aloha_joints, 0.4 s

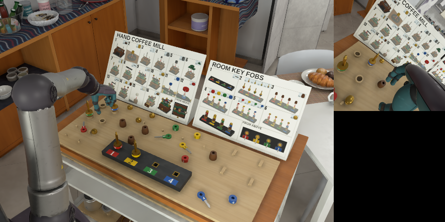R joints -44 19 -2 96 -31 37 51, 485 327 973, -1 -1 -100, 98 19 -1, 48, tips 15 15 125, 24 78 125, 6 78 125, -10 41 66, -22 39 60. Torso joints 584. Base. Camera -104 -610 1783, 56 55 -61, 69 -72 -1
[-0.766, 0.331, -0.031, 1.680, -0.534, 0.637, 0.897, 0.50, 0.015, 0.015, 0.125, 0.024, 0.078, 0.125, 0.006, 0.078, 0.125, -0.010, 0.041, 0.066, -0.022, 0.039, 0.060, 0.584, 0.000, 0.000, 0.000]

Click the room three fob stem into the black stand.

[-0.897, 0.578, -0.020, 1.355, -0.562, 0.769, 1.010, 0.50, 0.015, 0.015, 0.125, 0.023, 0.078, 0.126, 0.006, 0.078, 0.125, -0.010, 0.041, 0.066, -0.021, 0.039, 0.060, 0.584, 0.000, 0.000, 0.000]
